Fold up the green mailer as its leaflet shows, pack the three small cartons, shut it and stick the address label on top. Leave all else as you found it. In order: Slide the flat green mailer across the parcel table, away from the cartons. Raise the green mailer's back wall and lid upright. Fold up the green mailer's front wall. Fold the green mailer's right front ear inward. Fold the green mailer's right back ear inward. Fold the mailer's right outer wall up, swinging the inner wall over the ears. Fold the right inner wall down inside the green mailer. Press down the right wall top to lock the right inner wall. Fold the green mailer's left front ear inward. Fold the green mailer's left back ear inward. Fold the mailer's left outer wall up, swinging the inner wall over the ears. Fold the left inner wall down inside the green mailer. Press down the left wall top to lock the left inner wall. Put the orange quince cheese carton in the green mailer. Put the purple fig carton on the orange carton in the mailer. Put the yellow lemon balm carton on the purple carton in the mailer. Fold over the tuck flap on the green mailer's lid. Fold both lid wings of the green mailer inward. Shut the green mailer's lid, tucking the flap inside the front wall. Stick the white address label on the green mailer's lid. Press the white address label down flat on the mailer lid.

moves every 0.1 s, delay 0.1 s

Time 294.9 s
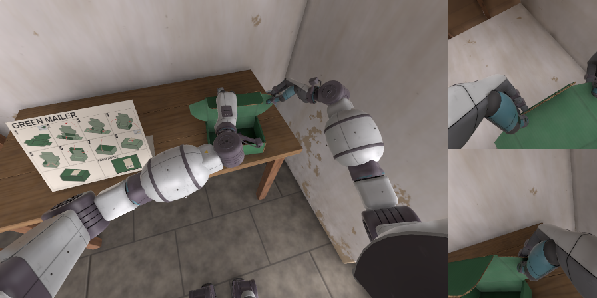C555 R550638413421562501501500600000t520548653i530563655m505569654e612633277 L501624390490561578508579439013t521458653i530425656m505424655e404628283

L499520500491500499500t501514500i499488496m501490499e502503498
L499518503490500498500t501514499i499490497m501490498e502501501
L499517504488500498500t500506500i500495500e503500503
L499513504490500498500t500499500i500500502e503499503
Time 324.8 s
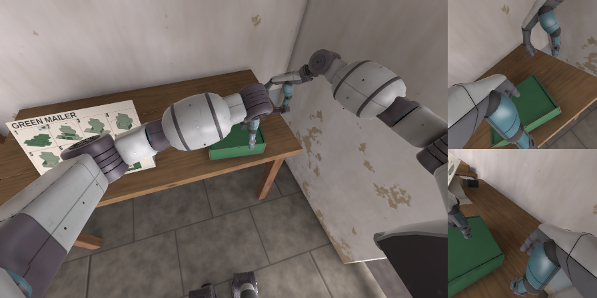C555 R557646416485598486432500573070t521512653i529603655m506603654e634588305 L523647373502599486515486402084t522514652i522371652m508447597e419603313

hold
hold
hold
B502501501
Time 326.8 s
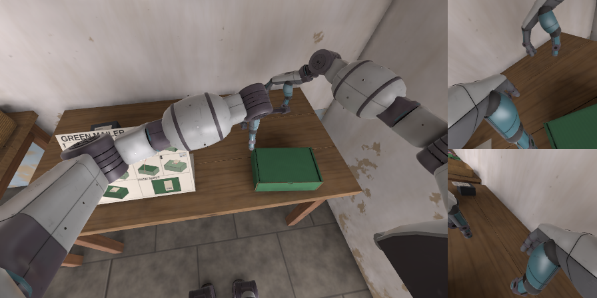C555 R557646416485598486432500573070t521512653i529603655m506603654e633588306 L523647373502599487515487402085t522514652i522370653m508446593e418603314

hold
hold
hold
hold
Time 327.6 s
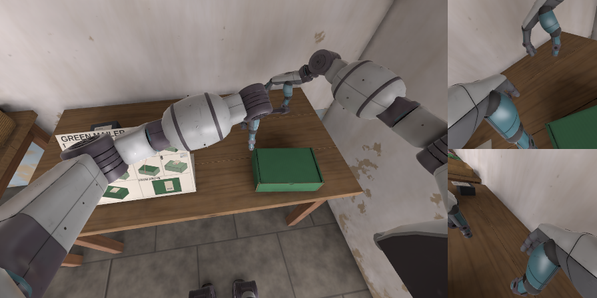C555 R557646416485598486432500573070t521513653i529603655m506603654e634588305 L523647373502599486515486402085t522514652i522370653m508446593e419603313

hold
hold
hold
hold
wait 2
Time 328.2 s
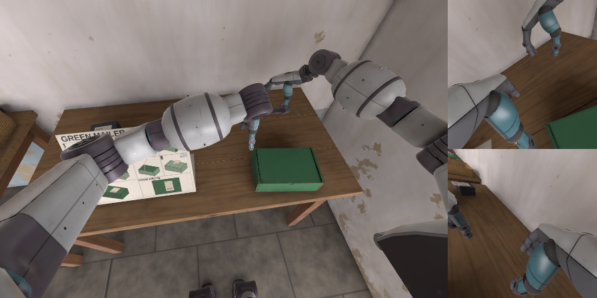C555 R557646416485598486432500573070t521512653i529603655m506603654e634588305 L523647373502599486515486402085t522514652i522370653m508446593e418603313

hold
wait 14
Re495511498
Re490521496
Re486527495 L500500500
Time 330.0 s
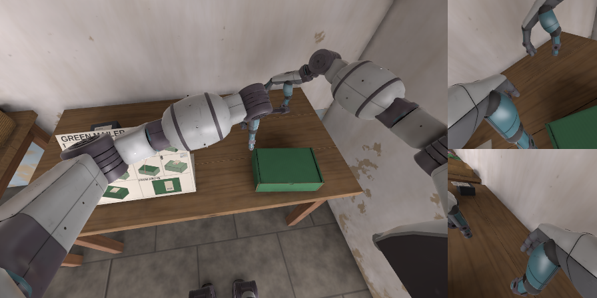C555 R557646416485598486432500573070t521512653i529603655m506603654e632592304 L523647373502599486515486402085t522514652i522370653m508446593e418603313

Re485526495
Re483526496
Re482526496
Re480526496
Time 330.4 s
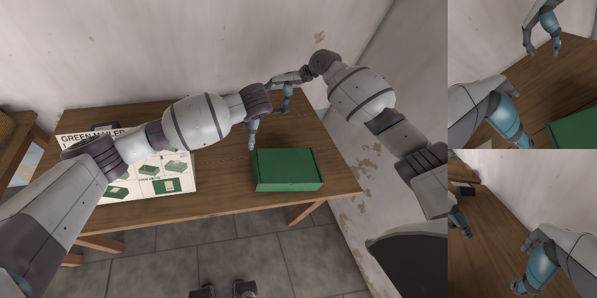C555 R557646416485598486432500573070t521512653i529603655m506603654e625603302 L523647373502599486515486402085t522514652i522370653m508446593e418603313

Re478526497
R500500500e479523498
Re486514499
hold
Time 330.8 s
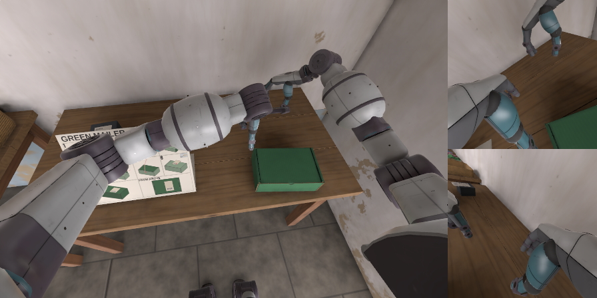C555 R557646416485598486432500573070t521512653i529603655m506603654e618612301 L523647373502599486515486402085t522514652i522370653m508446593e419603313

hold
hold
hold
hold
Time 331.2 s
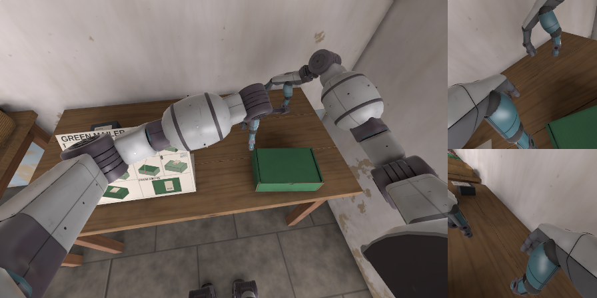C555 R557646416485598486432500573070t521512653i529603655m506603654e618612301 L523647373502599486515486402085t522514652i522370653m508446593e418603313

hold
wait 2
R509498482499505502500t500498500i500503500m500502500 L481496510t500498501i500510502
R518497465498510505500t500495500i500505500m500505500 L461492520t500495501i500513502
R525497453497513506500 L448489526t500491501i500515501e461487494
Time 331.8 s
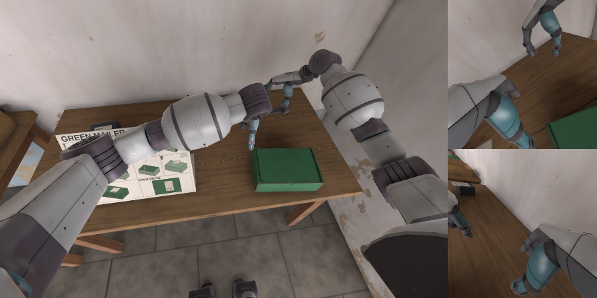C555 R559646411483598486435500576072t521512653i529604655m506604654e623613293 L518646375501599486515486402082t522513652i522375654m508446593e413602312

R524496452498514507500 L448490524501501500500t500489501i500512500e462486493
R525497452498514507500 L447490526t500488501i500511500e463486492
R525498453498514507500 L448491527i500510500e466486491
R524498453497513507500 L449491527t500496498i500511500e469486491
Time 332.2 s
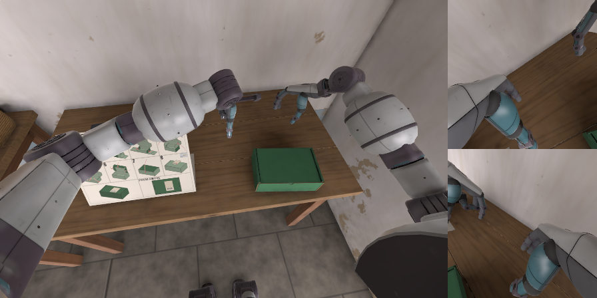C555 R568644393471595488451496587079t521508653i529608655m506608654e638615270 L497642386501599487514487402060t522499654i522392654m508446593e398596309

R523498454498513507500e522499440 L450491525t500495499i500511500e471487491
R523499454498513507500e506514438 L450492524501500500500t500492499i500511500e473488491
R523499454499513507500e497520436 L450492524t499490500i500511500e474488491
R523498453499513507500e496515434 L449490526t500489500i501511500e476487491
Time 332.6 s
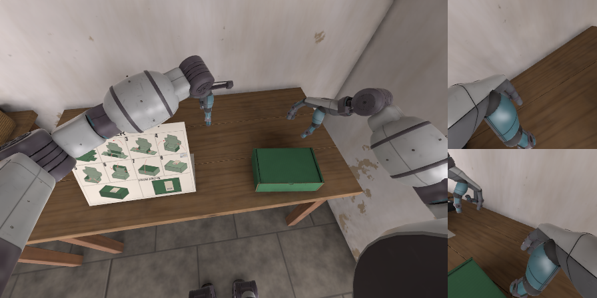C555 R577642374460591493469494595080t521508653i529608655m506608654e642618245 L476638396502599488514488402046t522492653i522405654m508446593e387591305

R524498452499513507500e496508432 L449490525501501500500t500488500i500504500e478487491
R524500452500513507500 L448491525502501500500t500488500i500504500e478487490
R524503452500513507500 L447492523502501501500t500489500i500503500e478488489
R519513460500511506500 L447491523503502501500t500490500e480488489
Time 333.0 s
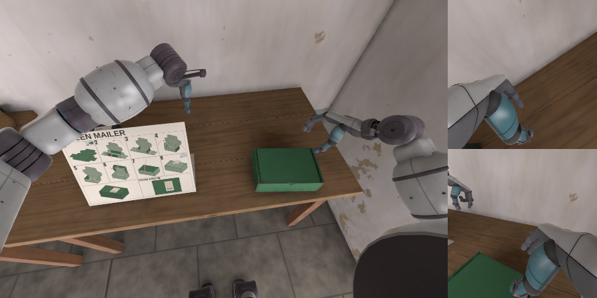C555 R586641355451587502488491599080t521508653i529608655m506608654e638622216 L455635406501599489513489401029t521478653i522412654m508446593e378585301

R513523472500507504500 L446491523503502500500t501496499i501506499m500500499e480489489
R507522487500504502500 L446492522504502500500t500501500i500499500m501500500e481489488
R503512496 L446495521504503500500t500500501i500499500
R500502501499500500500 L446491521505503501500t500499500i499500500
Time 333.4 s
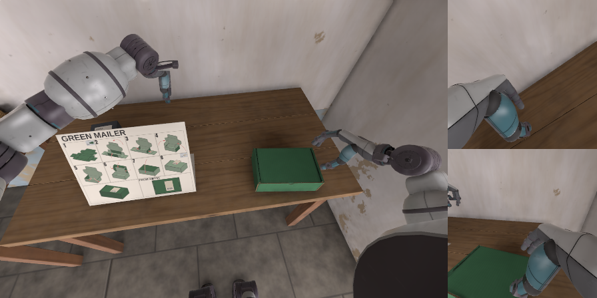C555 R591648346447584508499490599080t521508653i529608655m506608654e632625204 L433631415500600493510493401022t522473653i523416654m509446593e370581297

L445492519505503501500t501485497i502514497m500500498
L446493517506504500500t500497500i500500501m499500500
L444492516507505500500t500494500i500503500m499500500e483491486
L444492515507505500500t499505502i499492502e483491485
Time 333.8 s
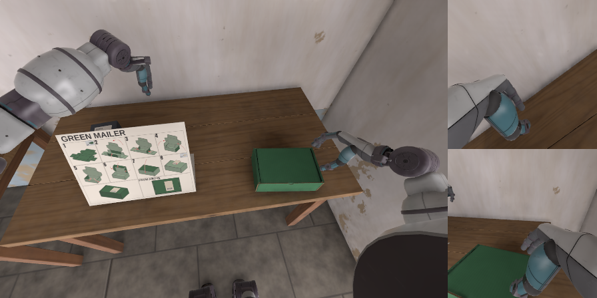C555 R591648346447584507498491600080t521508653i529608655m506608654e633625205 L411628424500600500504500400012t522466652i523420654m509446592e364578292

R500500500 L443493514508506500500e484493485
L443495511509507500500e484497483
L442494509511507499500t500501500e484498481
L442496504512508499500e483500477
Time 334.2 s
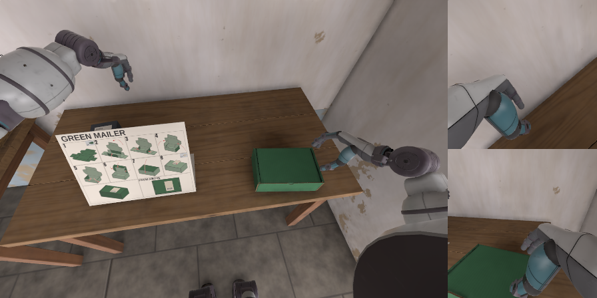C555 R591648346447584507498491600080t521508653i529608655m506608654e633625204 L388625429500599511495511401018t521469654i523415655m508446593e358576285

L442499498513510498500
L445505489514511497500
L449508482516511497500
L458513473516512496500
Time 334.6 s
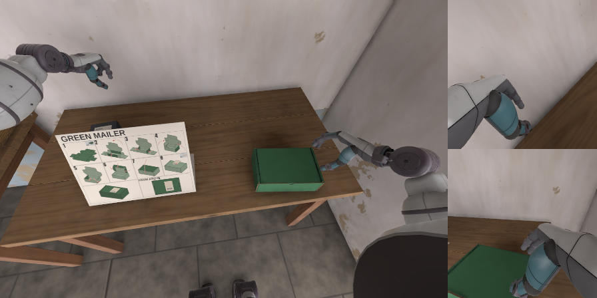C555 R591648346447584507498491600080t521508653i529608655m506608654e633625204 L366624428506596529482529406018t521469653i523415655m508446593e351579273

L467517466516512495500
L476519461516512494500
L483521458515512494500e500536459
L488523455514512494500e504536461
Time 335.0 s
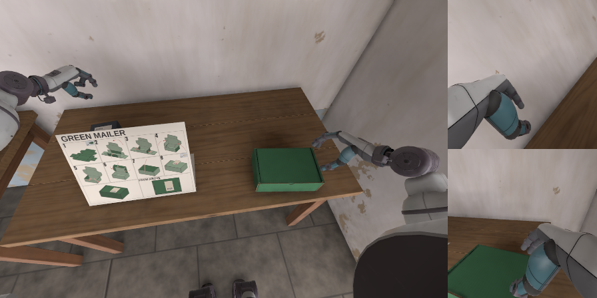C555 R591648346447584507498491600080t521508653i529608655m506608654e633625205 L353630415517586547470550419018t521469653i523415655m508446593e349591257

L492524451514512493500e509538463
L496527448514513492500e514540465
L498528446514513491500
L499529445513513491500
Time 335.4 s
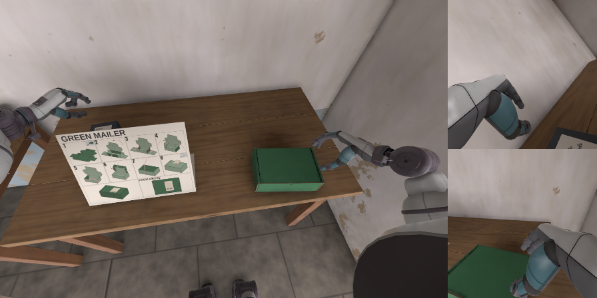C555 R591648346447584507498491600080t521508653i529608655m506608654e633625205 L350639396533574559463568436018t521469653i523415655m508446593e353606242

L499529445513513490500e525537483
L501530451512513490500e528535494
L505535460509511491500e526528504
L507530475506508494500e517516508
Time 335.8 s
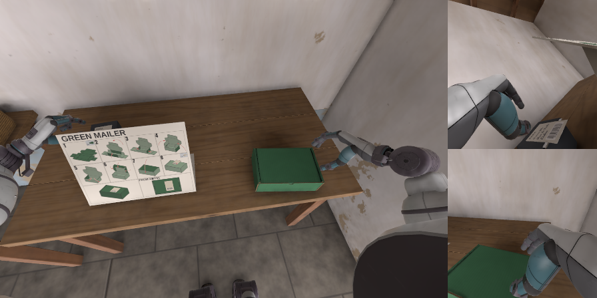C555 R591648346447584507498491600080t521508653i529608655m506608654e633625205 L349650375551557564463582456018t521469653i523415655m508446593e362619237

L506514489503505497500e508506507
hold
hold
hold
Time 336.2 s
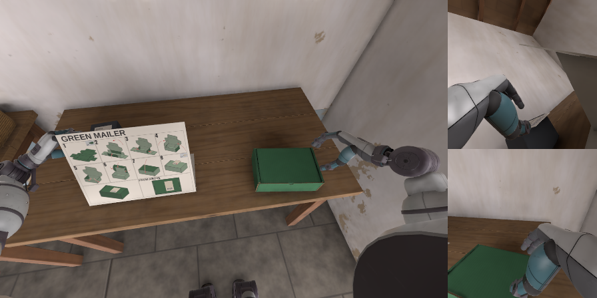C555 R591648346447584507498491600080t521508653i529608655m506608654e633625205 L351656371556553564465585461018t521469653i523415655m508446593e364621239

hold
hold
L500501500
hold
hold
